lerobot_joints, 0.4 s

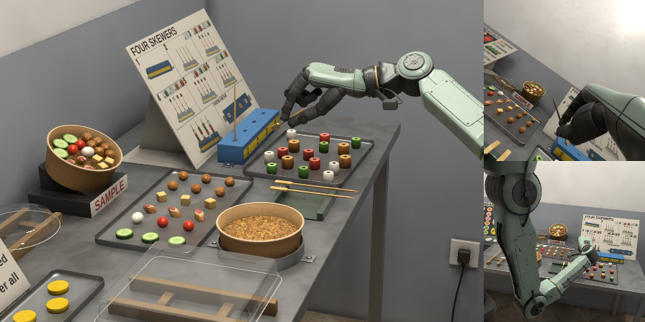R joints 6 0 111 59 -57 -54, 617 134 138, 49 44 -75, 58 48 66, 0, tips 19 48 149, 22 67 150, 8 53 84, -14 50 75. Torso joints 636. Base. Camera -542 1154 672, 73 -56 -38, -62 -79 -2
{"j1.pos": 6.4, "j2.pos": -0.1, "j3.pos": 111.0, "j4.pos": 59.2, "j5.pos": -57.1, "j6.pos": -53.8, "grip.pos": 0, "thumb_x.pos": 19.4, "thumb_y.pos": 48.0, "thumb_z.pos": 149.0, "index_x.pos": 22.1, "index_y.pos": 66.6, "index_z.pos": 150.3, "middle_x.pos": 8.2, "middle_y.pos": 52.8, "middle_z.pos": 84.4, "ring_x.pos": -13.6, "ring_y.pos": 49.6, "ring_z.pos": 74.8, "t1.pos": 635.8, "forward.pos": 0.0, "left.pos": 0.0, "turn_left.pos": 0.0}

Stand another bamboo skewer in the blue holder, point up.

{"j1.pos": 6.0, "j2.pos": 2.5, "j3.pos": 108.5, "j4.pos": 51.1, "j5.pos": -49.2, "j6.pos": -34.5, "grip.pos": 0, "thumb_x.pos": 20.1, "thumb_y.pos": 52.5, "thumb_z.pos": 147.8, "index_x.pos": 22.8, "index_y.pos": 62.2, "index_z.pos": 148.9, "middle_x.pos": 8.2, "middle_y.pos": 52.8, "middle_z.pos": 84.3, "ring_x.pos": -13.6, "ring_y.pos": 49.6, "ring_z.pos": 74.7, "t1.pos": 635.8, "forward.pos": 0.3, "left.pos": 0.0, "turn_left.pos": 0.0}
